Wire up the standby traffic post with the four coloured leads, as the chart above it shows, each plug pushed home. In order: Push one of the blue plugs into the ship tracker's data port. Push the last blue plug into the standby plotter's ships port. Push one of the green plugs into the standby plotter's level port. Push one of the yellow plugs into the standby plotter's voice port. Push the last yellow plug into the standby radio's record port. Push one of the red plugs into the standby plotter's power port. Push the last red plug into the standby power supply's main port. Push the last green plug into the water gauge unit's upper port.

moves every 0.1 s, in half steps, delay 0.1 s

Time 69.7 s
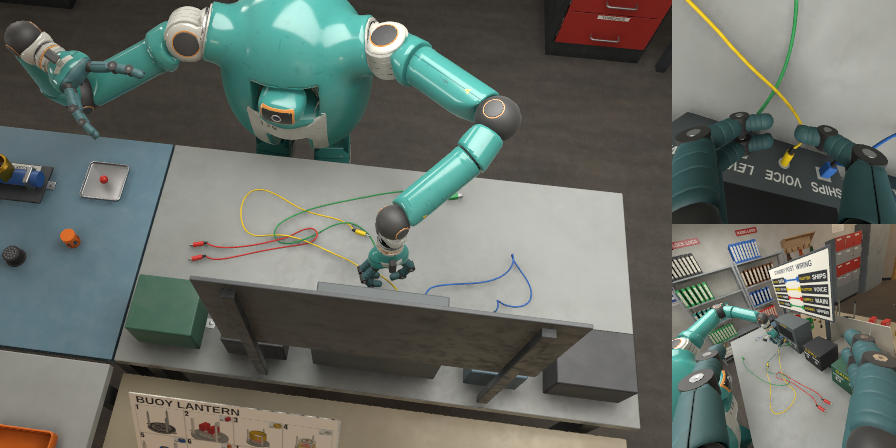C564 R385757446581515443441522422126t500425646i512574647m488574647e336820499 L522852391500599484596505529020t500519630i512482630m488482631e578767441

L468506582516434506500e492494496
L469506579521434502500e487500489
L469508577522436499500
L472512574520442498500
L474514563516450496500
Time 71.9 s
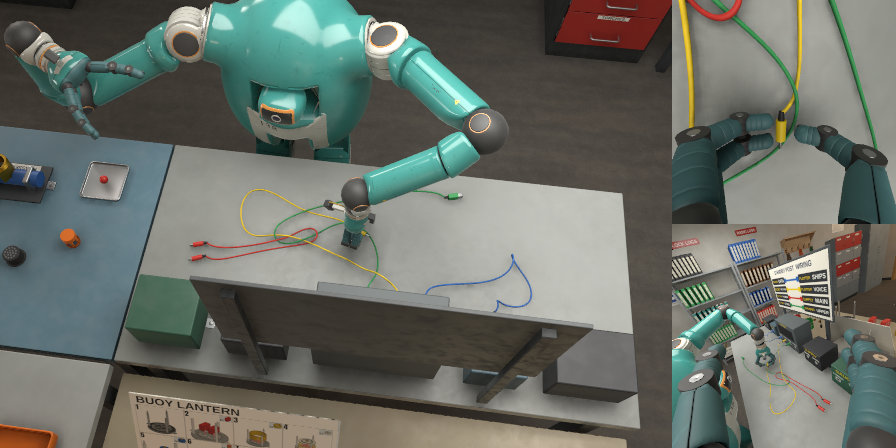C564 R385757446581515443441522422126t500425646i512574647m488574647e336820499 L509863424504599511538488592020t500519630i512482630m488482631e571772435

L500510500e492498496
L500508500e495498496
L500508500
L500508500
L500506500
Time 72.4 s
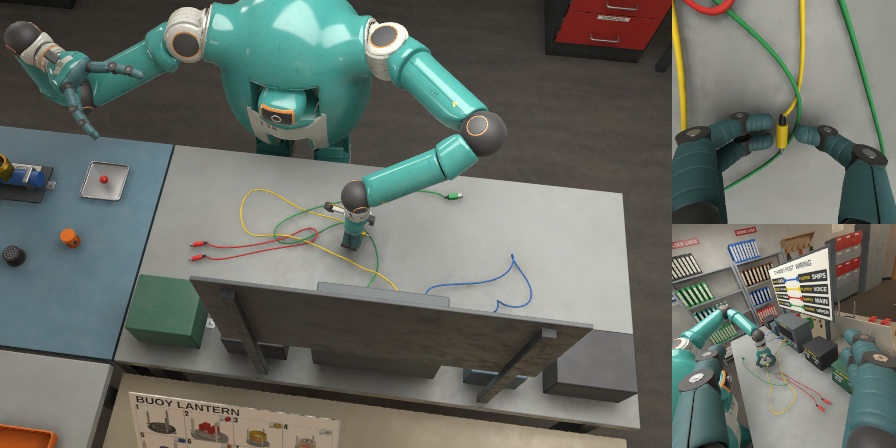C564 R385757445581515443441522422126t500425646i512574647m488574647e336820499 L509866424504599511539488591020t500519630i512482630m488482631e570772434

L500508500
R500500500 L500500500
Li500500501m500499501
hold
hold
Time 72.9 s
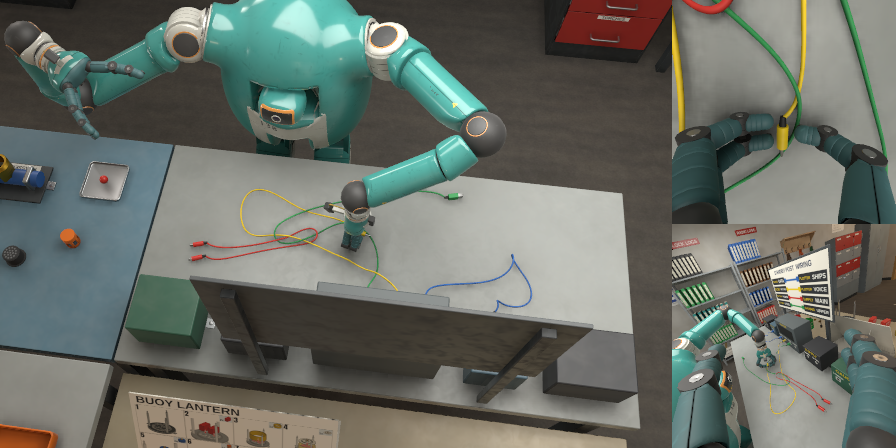C564 R385757446581515443441522422126t500425646i512574647m488574647e336820499 L509866424504599511539488591020t500519630i512482631m488483630e570773434

Lm500499501
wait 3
L500502500t500499500i500501500m500500501
Lt500495500i500505500m500505500
hold
Lt500496500i500505500m500505500
Lt500497500i500505500m500505500
L500502500t500497500i500505500m500500501
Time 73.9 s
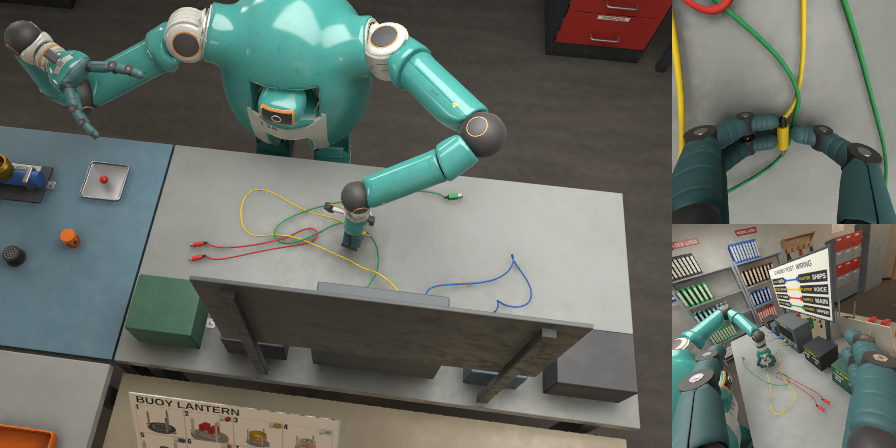C564 R385757446581515443441522422126t500425646i512574647m488574647e336820499 L509866424504599511539488591011t500515629i512487631m488487631e570773434

Lt500497500i500505500m500499500
Lt500496500i500505500
Lt500500499i500501499m500502499
Lt500498498i500502498m500505498
Lt500496497i500504497m500507498
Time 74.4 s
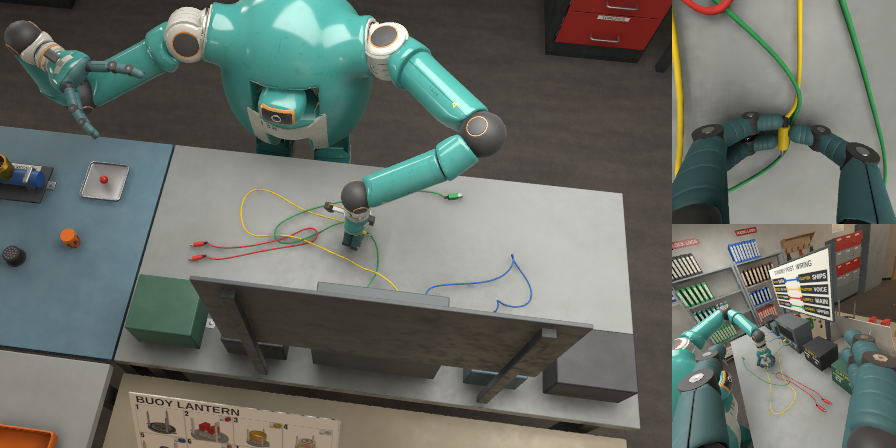C564 R385757446581515443441522422126t500425646i512574647m488574647e336820499 L509866424504599511539488591007t500513629i512491631m488487631e570773434

hold
hold
L500500500t500495498
L500492500
L500482500
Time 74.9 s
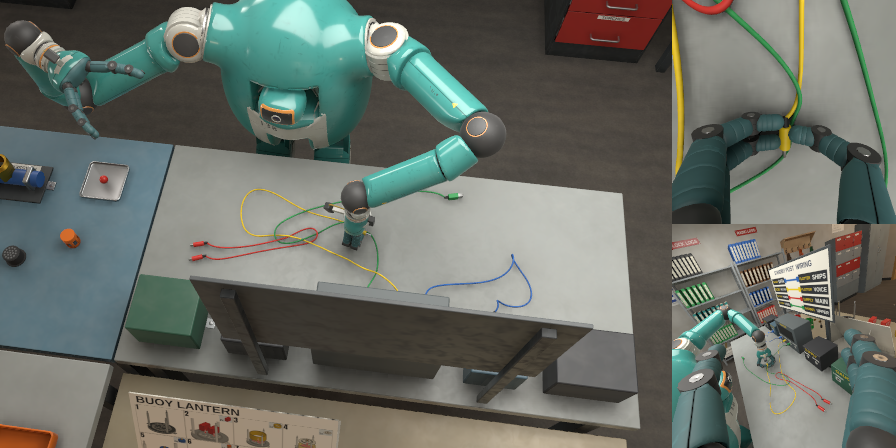C564 R385757446581515443441522422126t500425646i512574647m488574647e336820499 L509866424504599511539488591005t500513629i512492630m488490630e570773434

L500472500
L500468500
L500470500
L500478500
L500488500
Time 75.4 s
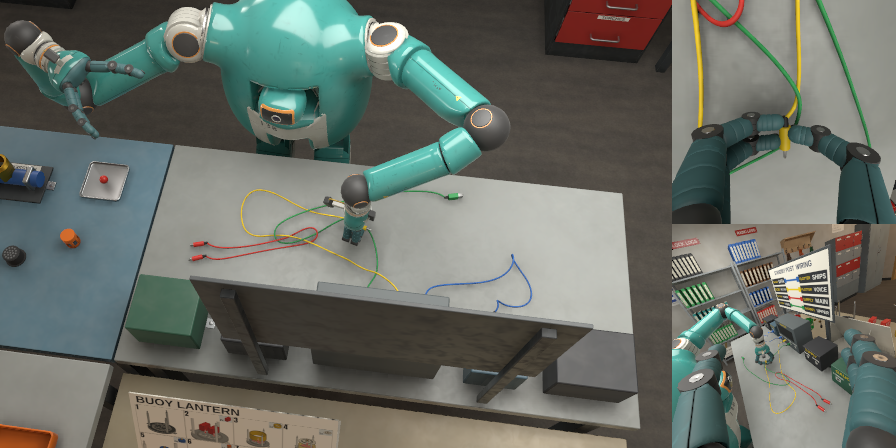C564 R385757446581515443441522422126t500425646i512574647m488574647e336820499 L509858424504599511539488591005t500513629i512492630m488490631e572769436

hold
hold
hold
L514492495500508500500t500492495i500507496m500507496
L529482489498516501500t500487492i500511494m500512494
L550476481495530504500t500485491i500512493m500513493
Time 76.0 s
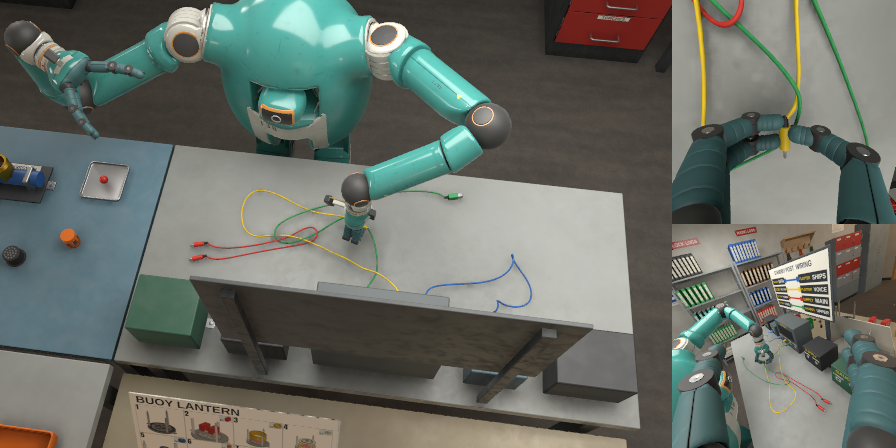C564 R385757446581515443441522422126t500425646i512574647m488574647e336820499 L511856423505599511542488590004t500512629i512492630m488490630e575768438

L573474475492546506500t500485490
L590478467491556504500i500513493
L599484463490560503500t500485490m500513493e555490566
L601490462490562500500e550490565
L602490461492564499500e542496561
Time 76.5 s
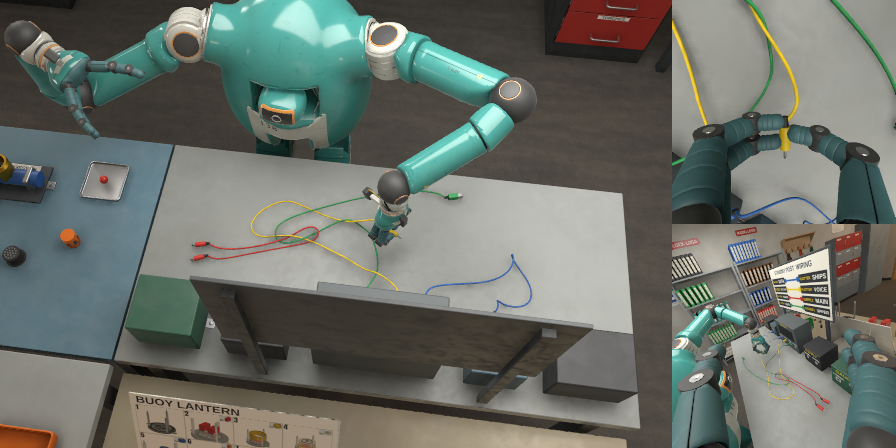C564 R385757446581515443441522422126t500425646i512574647m488574647e336820499 L534851415504600501579497561003t500512629i512492631m488491630e590765456

L604492462495566496500e534500554
L602492461500564497500
L596494463504560499500
L587492464508556501500
L572492470510546503500
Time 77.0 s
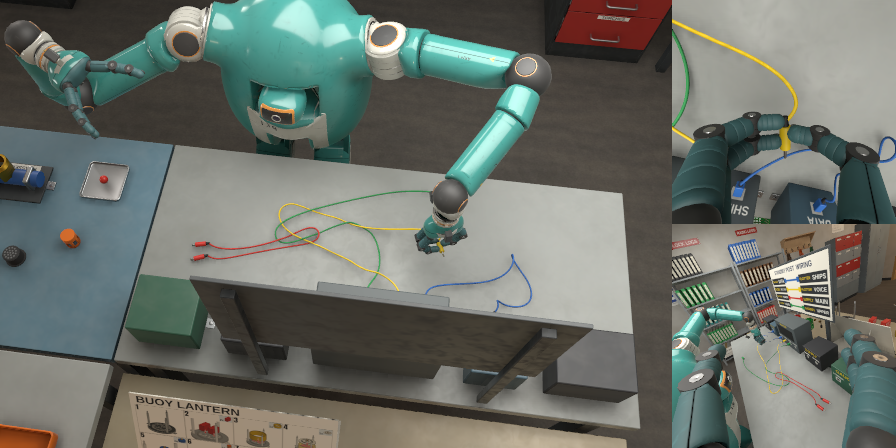C564 R385757446581515443441522422126t500425646i512574647m488574647e336820499 L559849406503600498599497512003t500512629i512492631m488491631e596765465

L554496479510534503500
L532498487507522503500
L517498493504512502500
L508500497503506500500
L502500499
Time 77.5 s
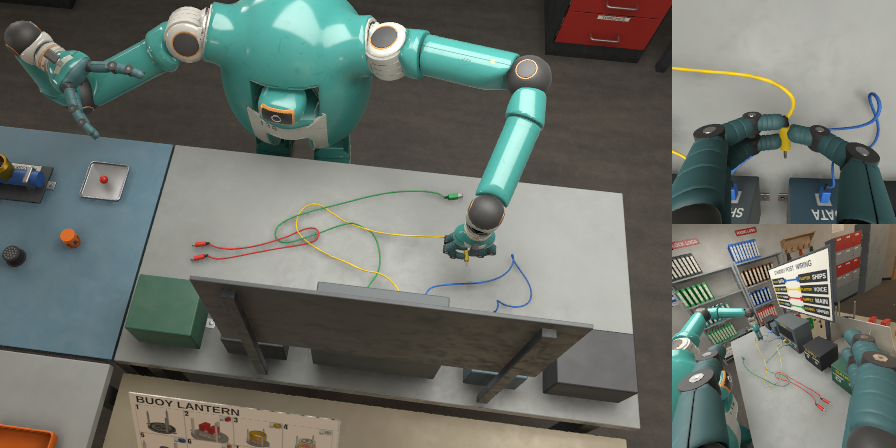C564 R385757446581515443441522422126t500425646i512574647m488574647e336820499 L572847400500600505599501484003t500512629i512492631m488491631e596766464

hold
L500500500499500498500
L500500500
hold
hold
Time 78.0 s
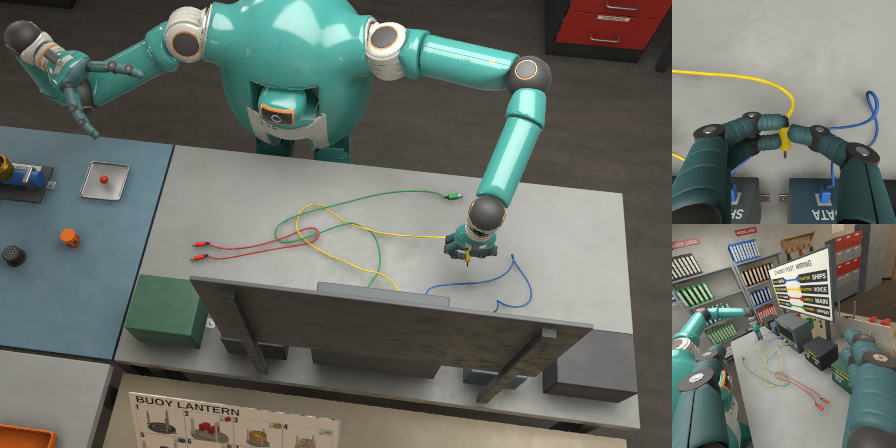C564 R385757446581515443441522422126t500425646i512574647m488574647e336820499 L572847400501600505599500483003t500512629i512492631m488491631e596766464

B500502500
B501507500
B502512500
B503516499
B504520499
L500500500 B505525499
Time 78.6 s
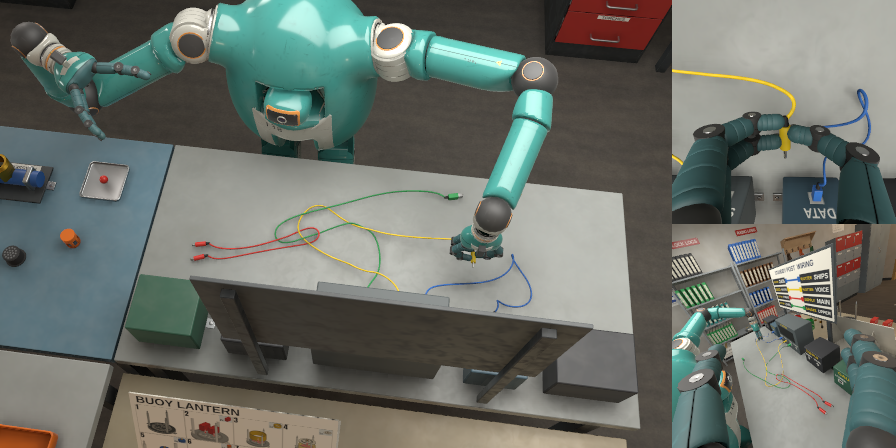C564 R389757444581515443441522422126t500425646i512574647m488574647e341820498 L577847399501600505599500483003t500512629i512492631m488491631e601766463

B506528499
B506530499
B506533499
B506535499
B507536499
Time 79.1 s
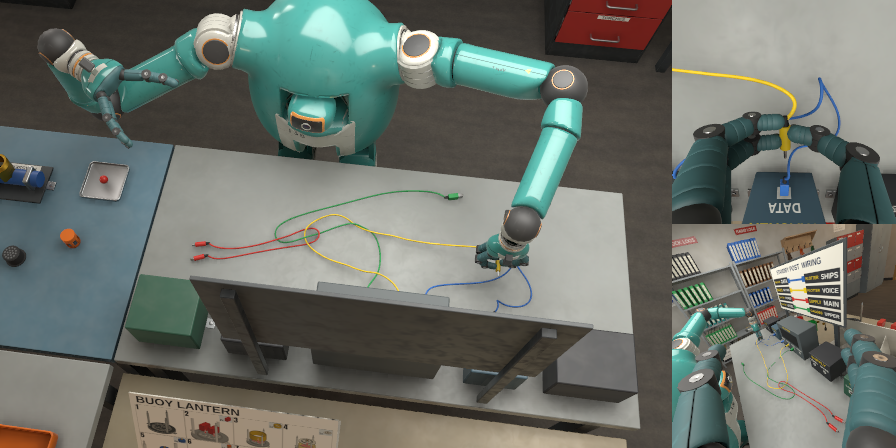C564 R406757439580515442440522423126t500425646i512574647m488574647e360820492 L593847393501600505598500483003t500512629i512492631m488491631e619766456

B507536499
B507536499
B507535499
B506534499
B506532499
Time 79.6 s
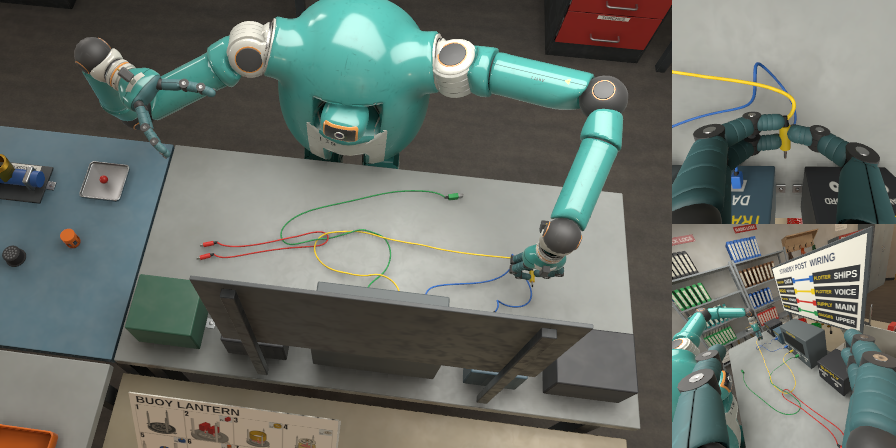C564 R423757433580515442440522423126t500425646i512574647m488574647e375820487 L610847386501600505598500482003t500512629i512492631m488491631e635766450

B506530499
B505527500
B504523500
B503519499
B503515499
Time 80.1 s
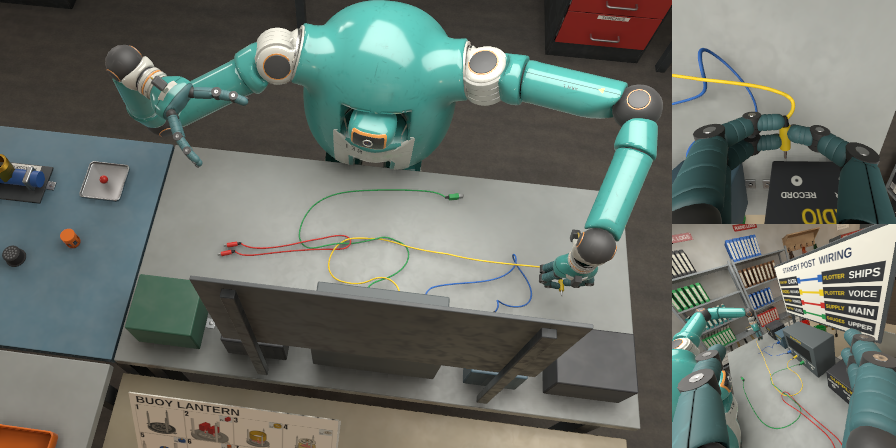C564 R439757428580515442440522423126t500425646i512574647m488574647e391820482 L626848381501600505598500482003t500512629i512492631m488491631e650766445

B502510500
B501505500
hold
hold
hold
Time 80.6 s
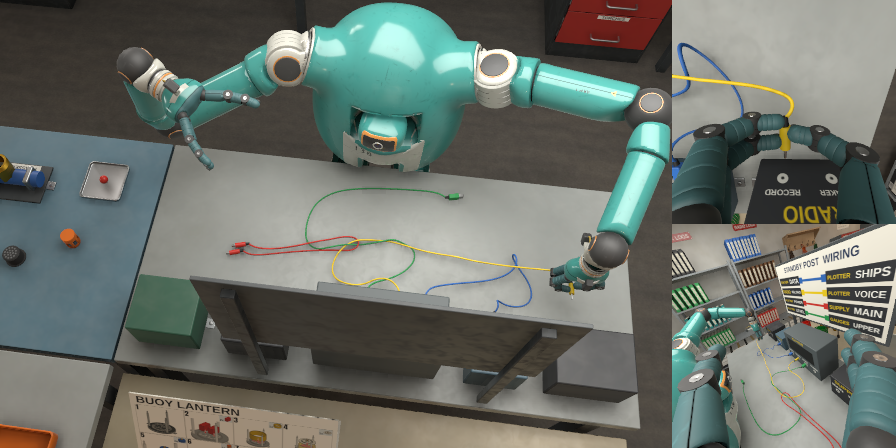C564 R443757427580515442440522423126t500425646i512574647m488574647e395820481 L630847379501600505598500482003t500512629i512492631m488491631e655766443

hold
hold
L499508488
L496516474
L492528459
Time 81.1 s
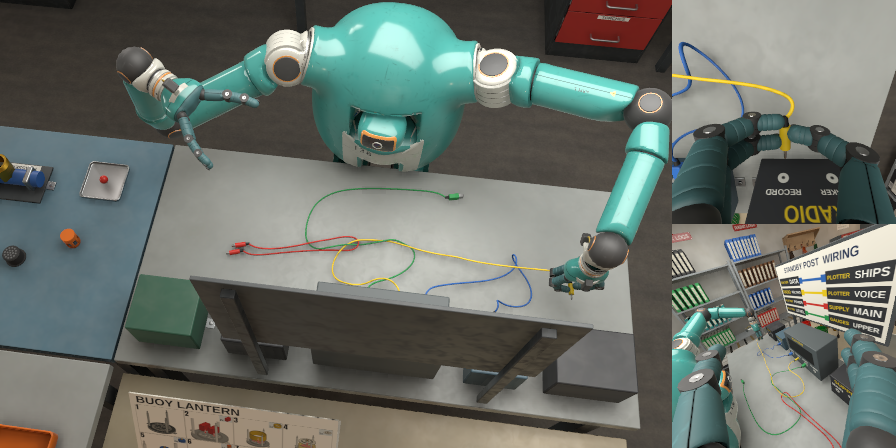C564 R443757427580515442440522423126t500425646i512574647m488574647e395820481 L630848378501600505598500482003t500512629i512492631m488491631e654767442

L493532449
L492530451
L494522460
L497514475
L498506487
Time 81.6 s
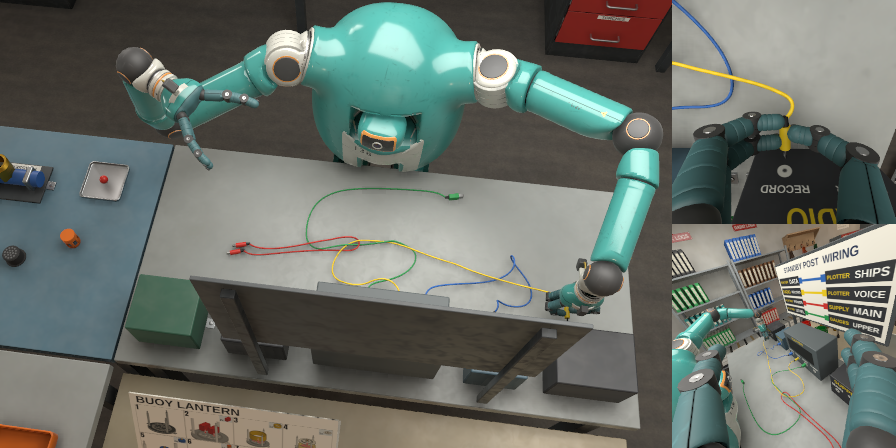C564 R443757427580515442440522423126t500425646i512574647m488574647e395820481 L628856366501600505598500482003t500512629i512492631m488491631e647772430

L500502493
L500500497
hold
hold
hold
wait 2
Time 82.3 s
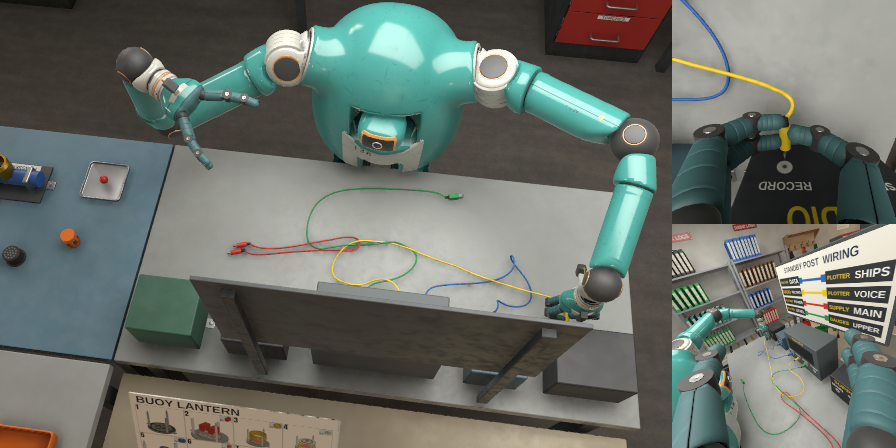C564 R443757427580515442440522423126t500425646i512574647m488574647e395820481 L627856364501600505598500482003t500512629i512492631m488491631e646773429

L499500498501500502500
L499500496503502500500
L499500491504502499500
L497500490
L499502491
L500502493497500502500
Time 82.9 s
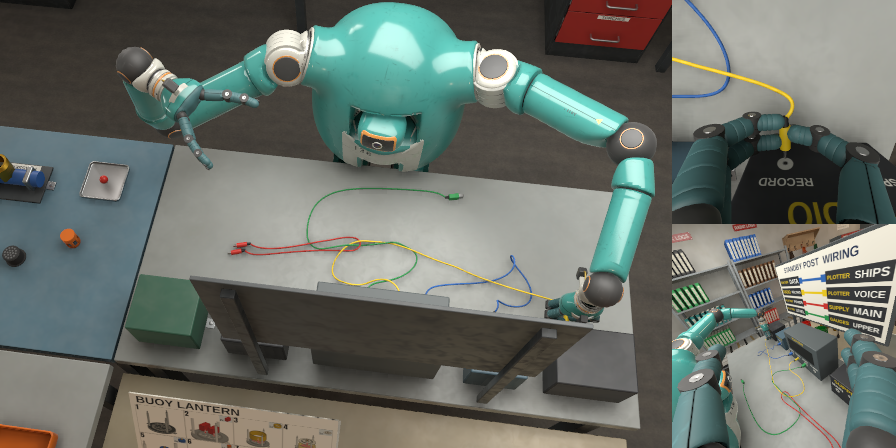C564 R443757427580515442440522423126t500425646i512574647m488574647e395820481 L627856363501600507598501481003t500512629i512492631m488491631e645774427

L500502493494500502500
L500502493493500500500
L499500491491500501500
L498496494491500501500
L498494494491500501500
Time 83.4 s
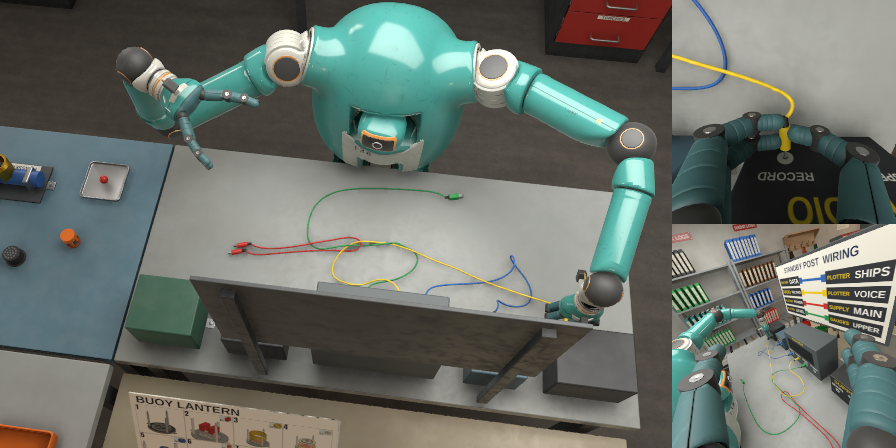C564 R443757427580515442440522423126t500425646i512574647m488574647e395820481 L627857361500600502598501481003t500512629i512492631m488491631e645774428

L499492491491500501500
L497492490491500501500t500484489i500513492m500514492
L497494485491500501500
L497496482491500501500
L494496482
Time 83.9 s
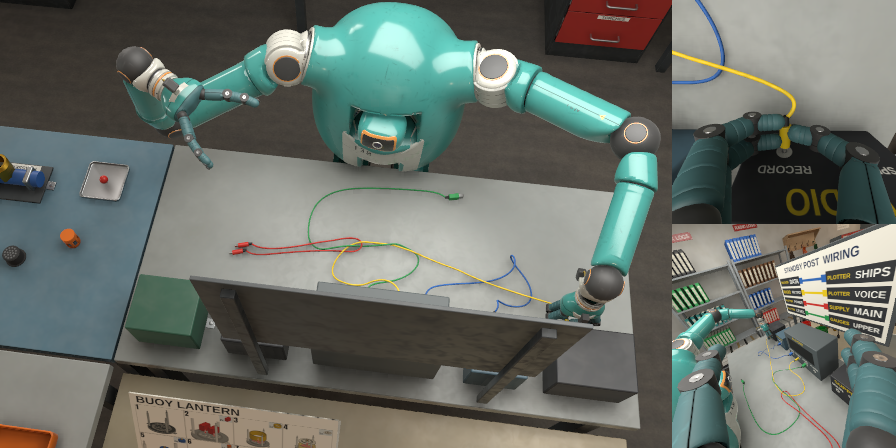C564 R443756427580515442440522423126t500425646i512574647m488574647e395820481 L627856359499600494598500481003t500512630i512493631m488491632e647773430

L494496482
L495496479
L494496477e489496488
L495494476
L494494475
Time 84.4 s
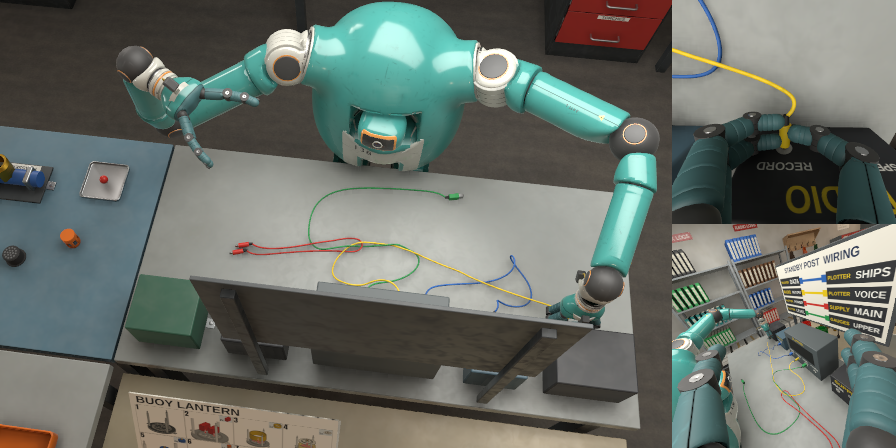C564 R443756428580515442440521423126t500425646i512574647m488574647e395820481 L627856358499600494598500482003t500512630i512493631m488491632e647773429

hold
L495496479
hold
hold
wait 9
L496498488
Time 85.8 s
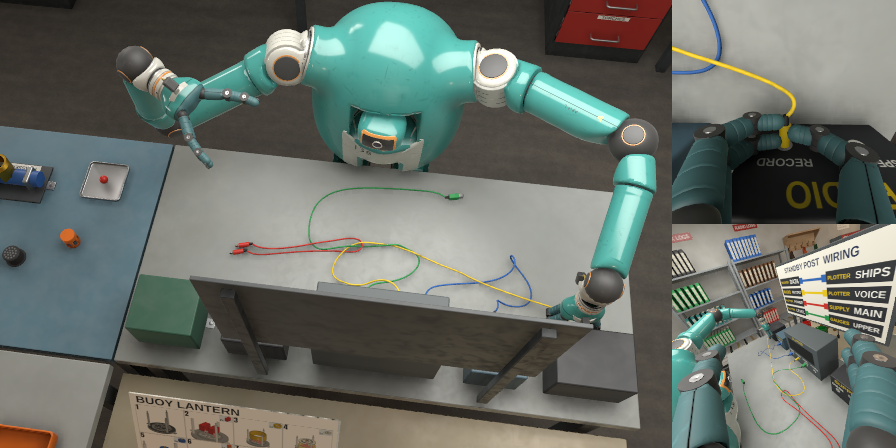C564 R443756428580515442440522423126t500425646i512574647m488574647e395820481 L626856357499600494598500482003t500512630i512492631m488491632e646773428

L498500494t500487491i500511494m500511493
L500500497t500495497i500504498m500504498
L500500500t500501500i500499500m500499500
Lt500502500i500498500m500498500
Lt500504500i500496500m500496500
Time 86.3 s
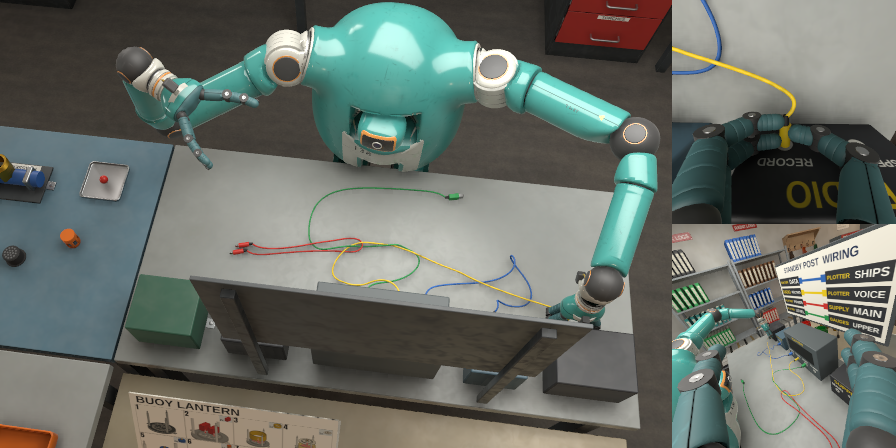C564 R443757427580515442440522423126t500425646i512574647m488574647e395820481 L626856357498600493598500481006t500513630i512492631m488490632e647772429

Lt500504500i500495500m500496500
L500500500t500508499i500489500m500492499
L501494502t500504499i500492500m500494499
Rt500504500i500496500m500496500 L501486502i500495500
Rt500512500i500488500m500488500 L500474507496502498500t500499500
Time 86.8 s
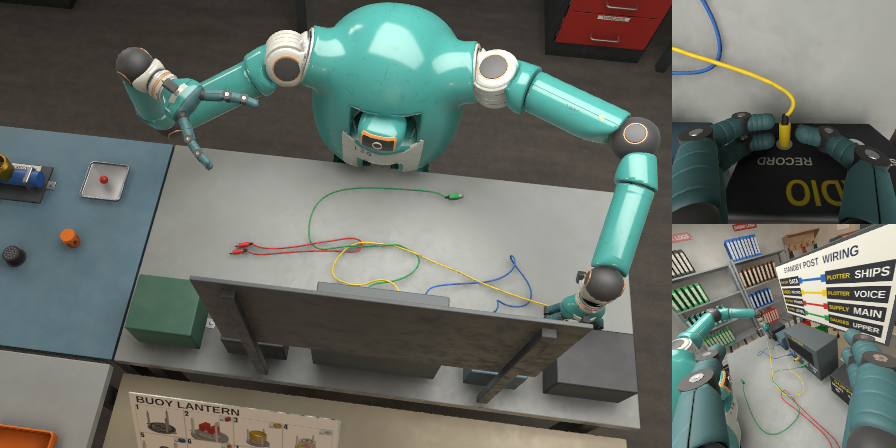C564 R443757427580515442440522423126t500426646i512573647m488573647e395820481 L627855358498600493598500481021t500520629i512482631m488482631e647772430

L498464518489504495500
Rt500510499i500489499m500489499 L499454543480506490500
Rt500507499i500490499m500490499 L496448567469508485500
Rt500506500i500489500m500489500 L495444582464512481500
Rt500506500i500488500m500488500 L494442591462514478500
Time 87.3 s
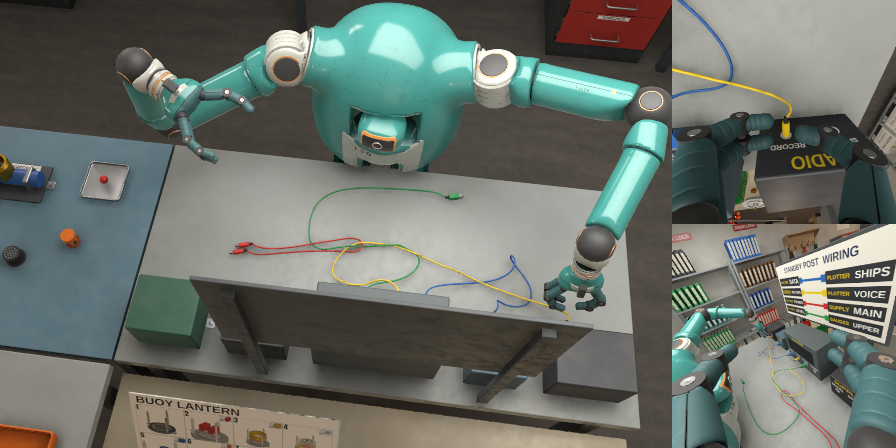C564 R443757427580515442440522423099t500440645i512556646m488556646e395820481 L627843368507596474596486477020t500519630i512482631m488482631e655766444

Rt500506500i500487498m500487498 L494448581468512479500
Rt500507500i500488494m500488494 L495458565476510483500
Rt500508500i500487488m500487488 L496474542485506489500
Rt500509499i500488486m500488486 L498486524491504494500
Rt500509496i500489490m500489490 L500494510
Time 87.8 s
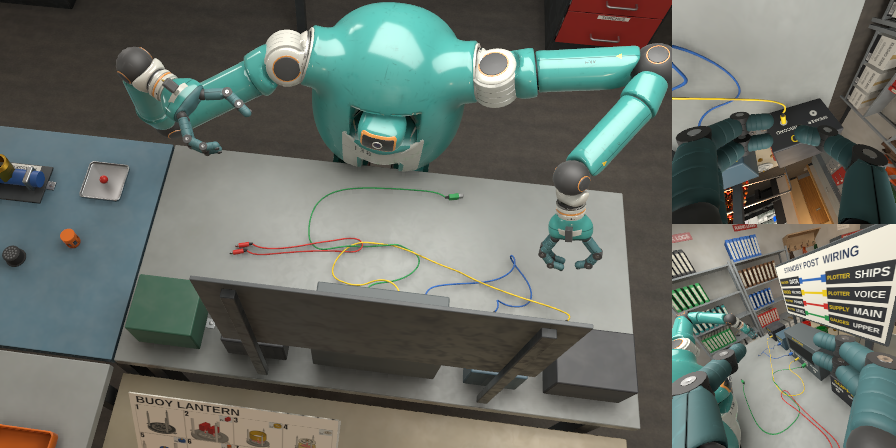C564 R443757427580515442440522423066t500451645i512534636m488534636e395820481 L626831385518584449590465475020t500519630i512482631m488482631e662763470

Rt500510492i500490495m500490495
Rt500510489i500490498m500490498
Rt500512487
Rt500510491i500494499m500494499
Rt500508495i500495500m500495500
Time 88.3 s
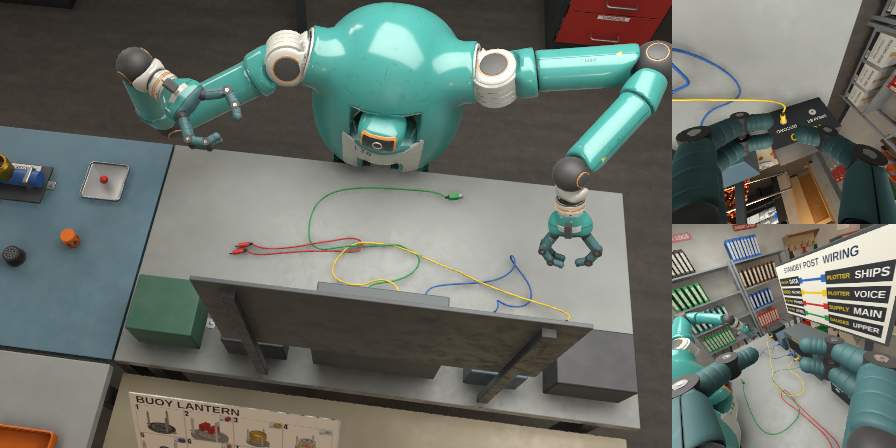C564 R443757427580515442440522423038t500467632i512522631m488522631e395820481 L626831386518584449590465475020t500519630i512482631m488482631e662763470

R503498500t500506499
R507496500502498496500t500505500
R513494501504496492500t500508500
R520490500507494490500t500506500e498496504
R527486500511492485500t500505500e495492506
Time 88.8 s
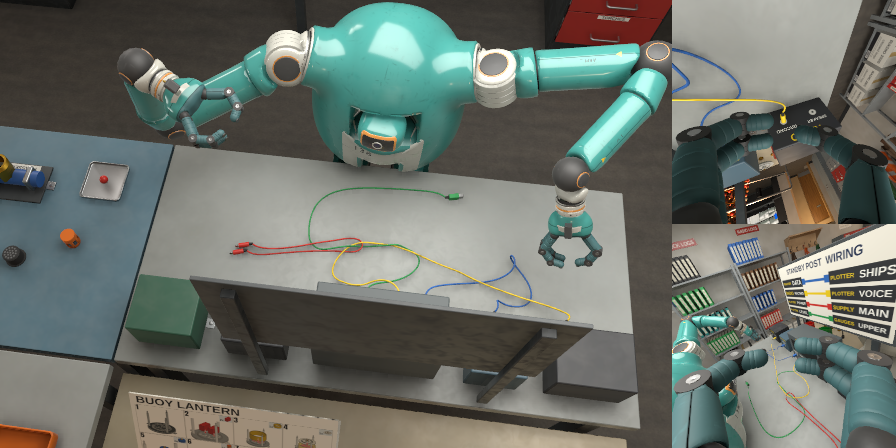C564 R445755427582513444442526422024t500477630i512518631m488518631e395820480 L626831386518584449590465475020t500519630i512482631m488482631e662763470

R533482501515490479500t500501499i500497499m500497499e495492504
R537480500517488476500t500501500i500499500m500499500e497492502
R541474502522486472500t500501500i500501500m500501500e495488504
R543474501527484468500i500501500m500501500e495488504
R544472500532482462500e495490504
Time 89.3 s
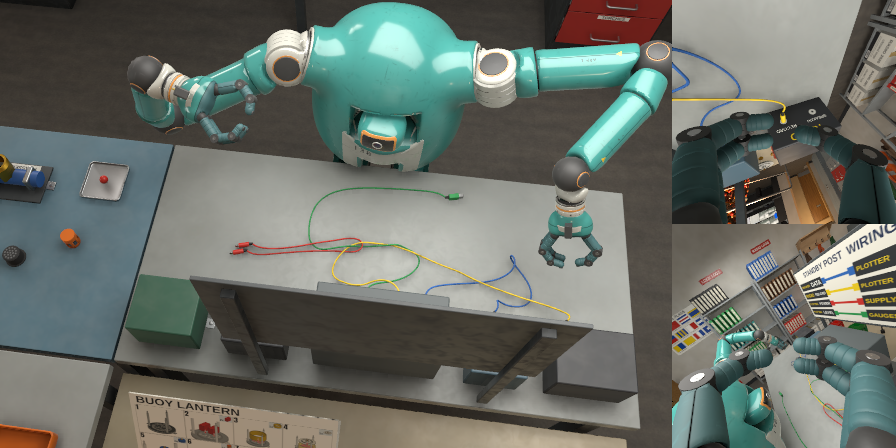C564 R456749428589503455460550423020t500480629i512518630m488518630e394817481 L626831386518584449590465475020t500519630i512482631m488482631e662762470

R545470497538480460500e495486504
R544470493543480457500e494484505
R539468489550480454500e494484505
R532472479558480451500e494486505
R529472472563482447500e495482506
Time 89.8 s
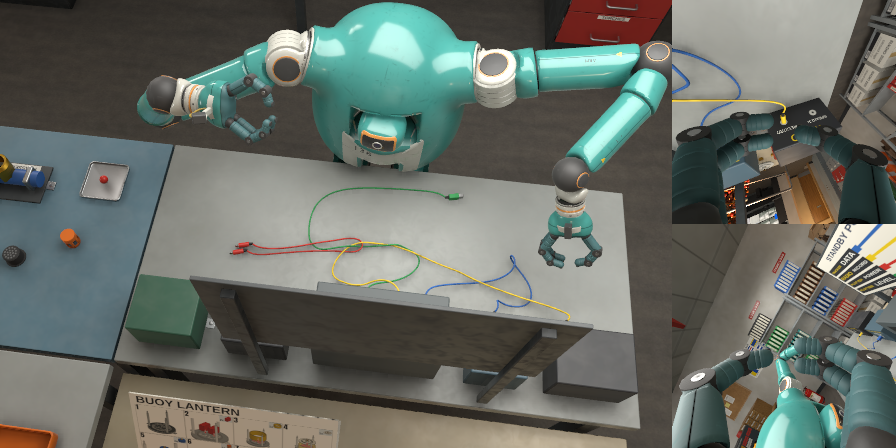C564 R468740426593481469501586449020t500481629i512518630m488518630e392812482 L626831386518584449590465475020t500519630i512482631m488482631e662763470

R521480458571482444500e493482510
R513490446575484443500
R502504432581488442500
R494518420586492438500
R484538410589496436500
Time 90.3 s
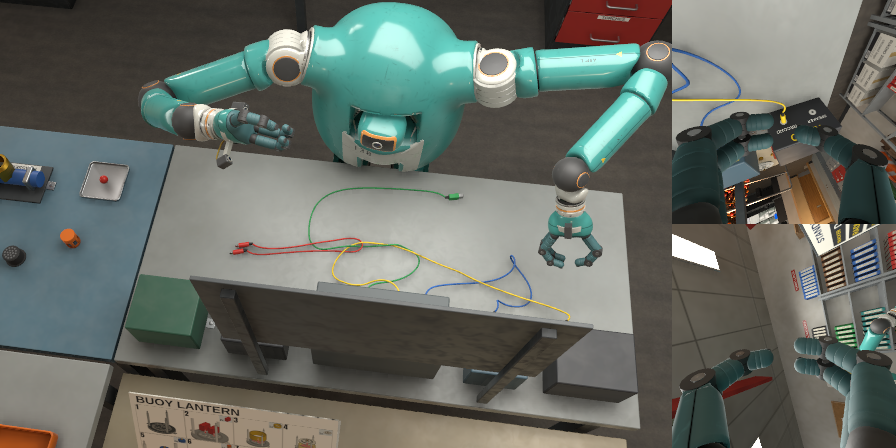C564 R472736412581458460553583519020t500481629i512518630m488518630e390807484 L626831386518584449590465475020t500519630i512482631m488482631e662762470

R477562403591500434500
R467588400594506435500
R459614406594514435500
R450640417595522437500
R440662434593530438500e493470515
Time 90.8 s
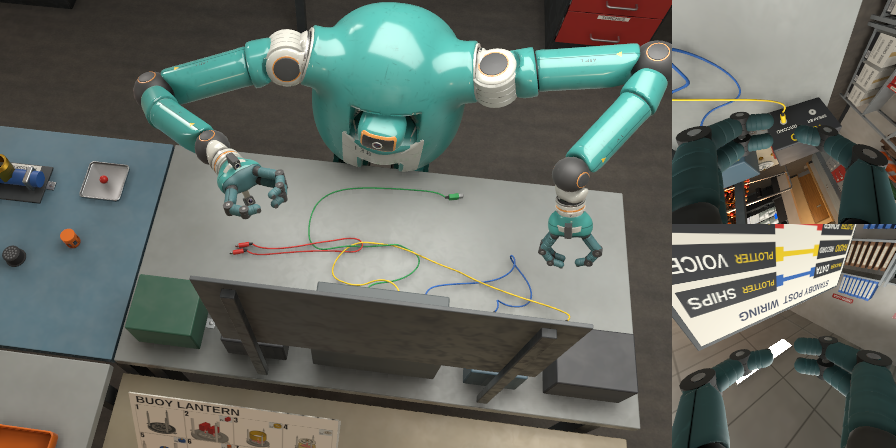C564 R462764382549473417584487553020t500481629i512518630m488518630e389800487 L626831386518584449590465475020t500519630i512482631m488482631e662762470

R432680458591540442500e495468514
R427690484587546447500e497468510
R425688512584552452500e496464508
R427676535581556459500e497462500
R440632550571550471500e501456492
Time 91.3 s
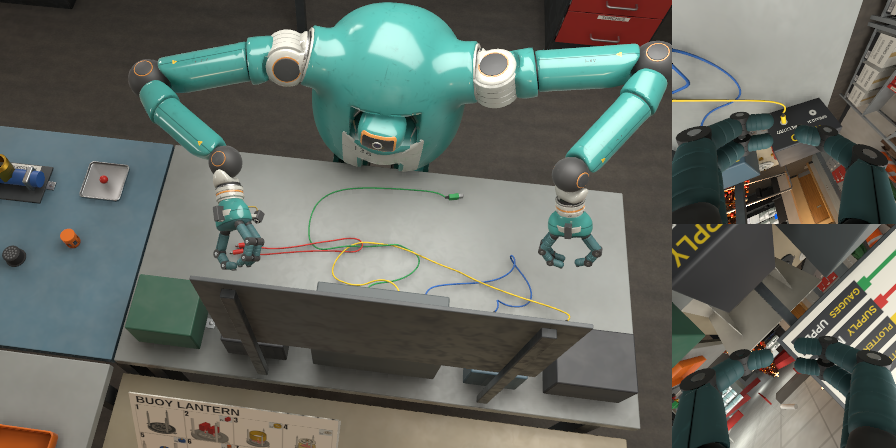C564 R442816379509536407568429479020t500481629i512518630m488518630e387792490 L626831386518584449590465475020t500519630i512482631m488482631e662763470

R457590553560540481500e502456489
R471554548549532487500e504458485
R478534545542526490500e503462488
R482524547539522492500e503464493
R486518549537520493500e504466492
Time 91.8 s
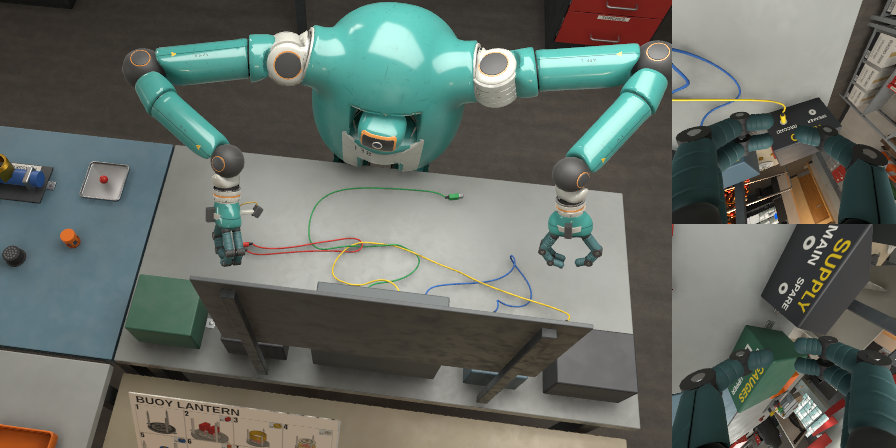C564 R433833393492574433545443432020t500481629i512518630m488518630e388781488 L626831386518584449590465474020t500519630i512482631m488482631e662762470

R489512550534518493500e503470498
R490510551531518492500e502472503
R491504549530516493500e504472502
R494504546526514496500e503482500
R496500542522514496500e501482504
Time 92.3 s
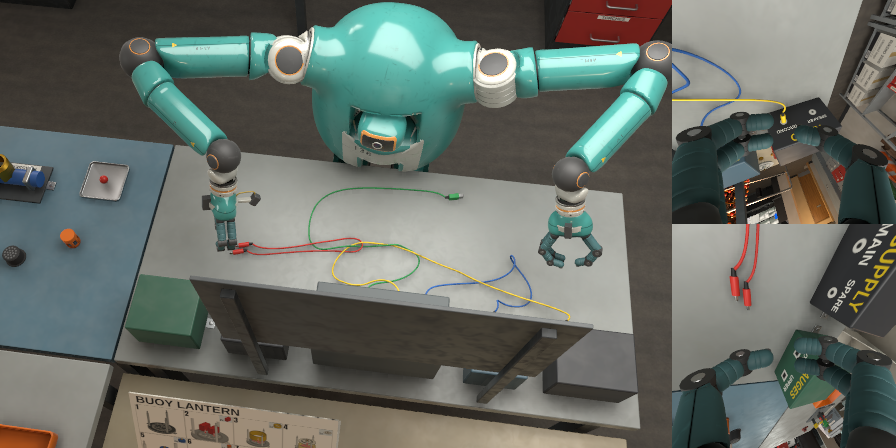C564 R430835405489589457531462413020t500481629i512518630m488518630e389774488 L626831386518584449590465475020t500519630i512482631m488482631e662762470

R498502538521512495500
R498496531516508496500
R499496526512506496500
R500498517510506497500
R501500512
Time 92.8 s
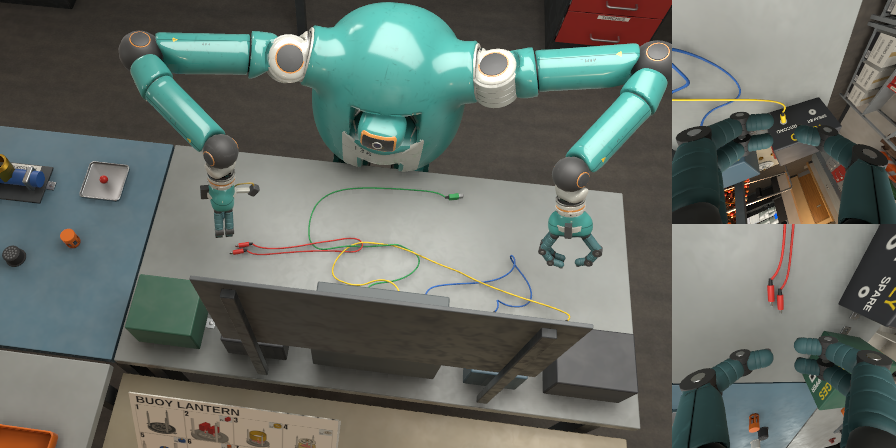C564 R430836415489595472522475406020t500481629i512518630m488518630e389771489 L626831386518584449590465475020t500519630i512482631m488482631e662762470

R501500504503502500500
hold
hold
hold
R499514496505500496500e500500493
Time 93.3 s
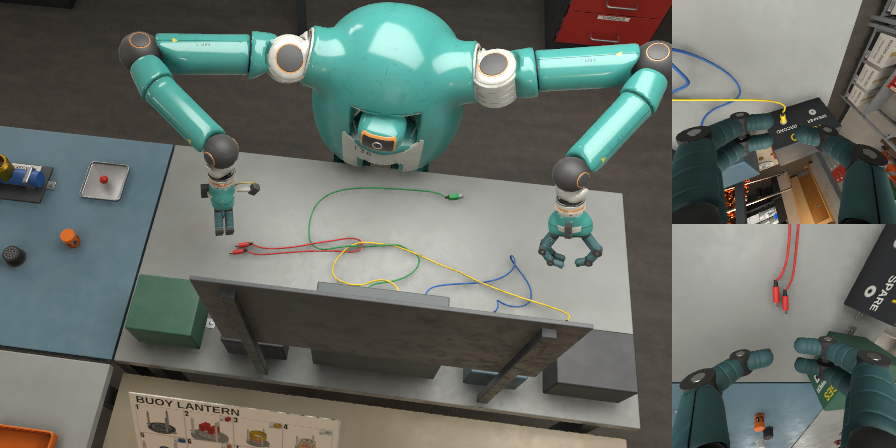C564 R430836416488596475521477405020t500481629i512518630m488518630e389771489 L626831386518584449590465475020t500519630i512482631m488482631e662762470

R497532490511500495500
R496554484519500492500
R495572479525500487500
R496574478523500488500
R497566482520498490500
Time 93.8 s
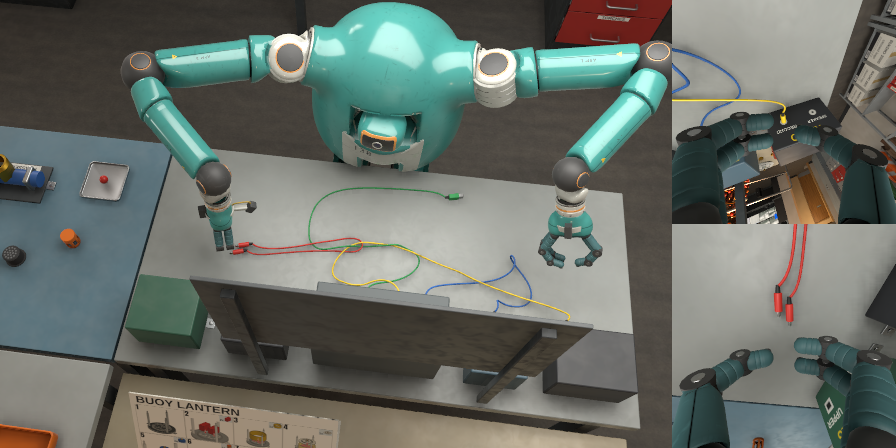C564 R429849412496599490520491402020t500481629i512518630m488518630e390778481 L626831386518584449590465475020t500519630i512482631m488482631e662762470

R498550487515498494500
R500536493508500497500
R498524497
R499514498500500500500
hold
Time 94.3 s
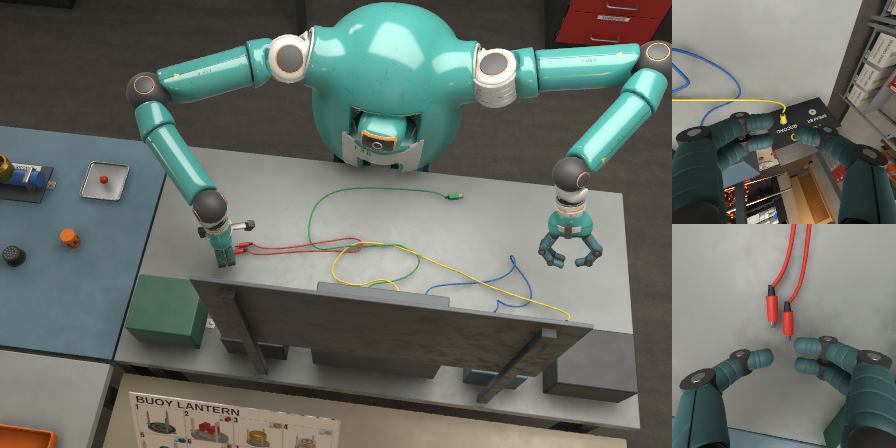C564 R428860410500600500520500402020t500481629i512518630m488518630e391786474 L626831386518584449590465475020t500519630i512482631m488482631e662762470

hold
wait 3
R500502500
R503504498
R505508496
R505508496500498500500
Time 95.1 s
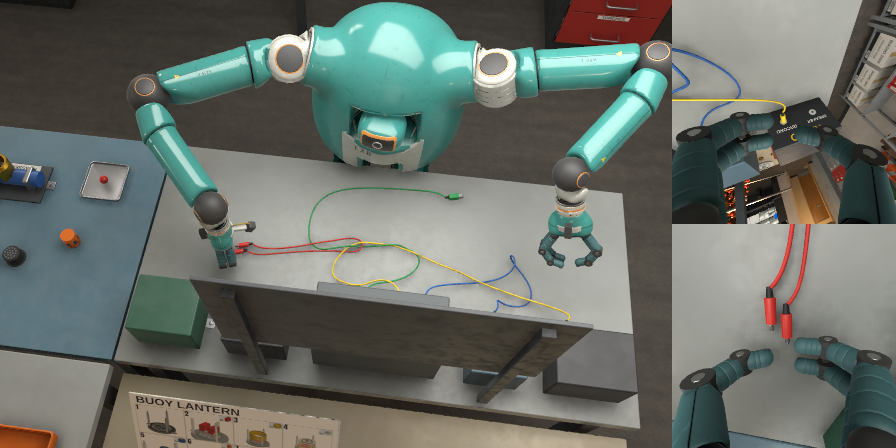C564 R429862409500600500520500402020t500481629i512518630m488518630e391787473 L626831386518584449590465475020t500519630i512482631m488482631e662762470

R505508496
R506508495
R508508497
R504508499501498502500
R502508499
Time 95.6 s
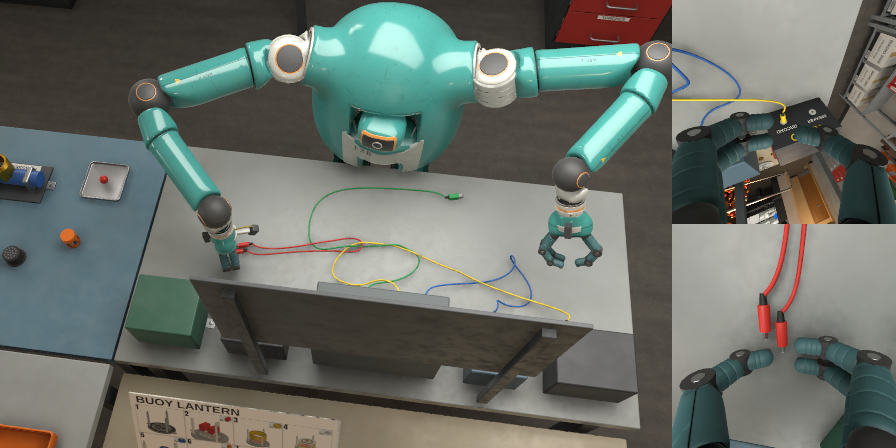C564 R431864408500600500521500402020t500481629i512518630m488518630e392789471 L626831386518584449590465475020t500519630i512482631m488482631e662762470

R499508498500500500500
R500508500
R500508500
R500508500
R500508500
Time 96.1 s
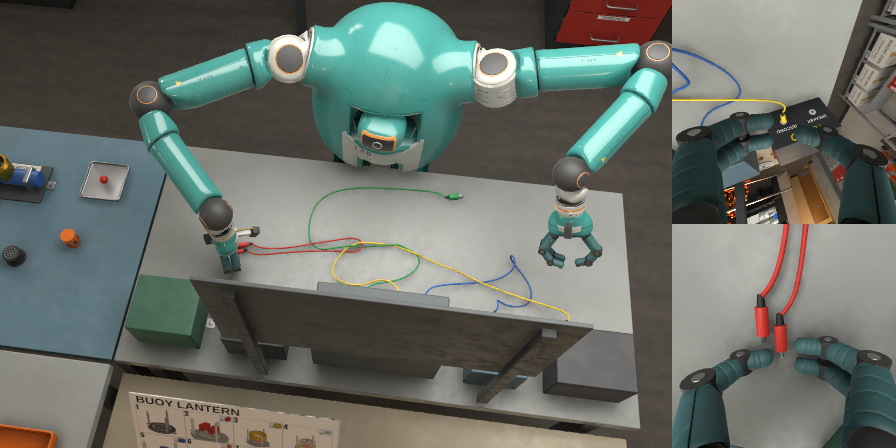C564 R431866408500600500521500402020t500481629i512518630m488518630e392790471 L626831386518584449590465475020t500519630i512482631m488482631e662762470

R500508500
R498510501
R498500501i500501501m500501501
Ri500501502
R500500500i500501502
Rm500501501
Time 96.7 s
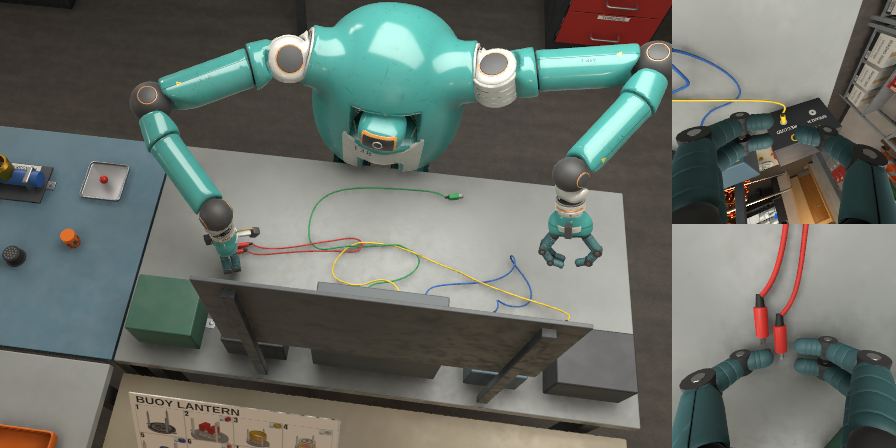C564 R431866408500600500521500402020t500481629i512517630m488518630e392791471 L626831386518584449590465475020t500519630i512482631m488482631e662762470

Rm500501501
hold
R501500502i500502501
R502498503
R507498503
R511498502
R515500504i500499500
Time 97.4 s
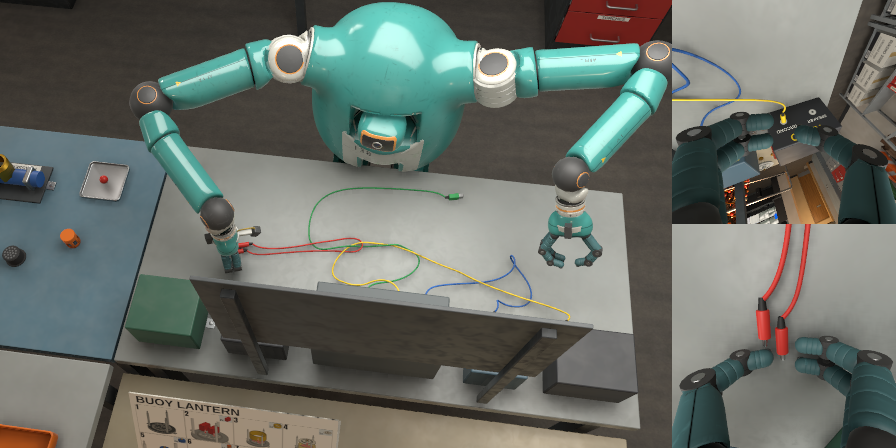C564 R432866408500600500521500402021t500481629i512519631m488518631e392790471 L626831386518584449590465475020t500519630i512482631m488482631e662762470

R516500506
R515500504i500499499
R514500505
R512500503
R510500503
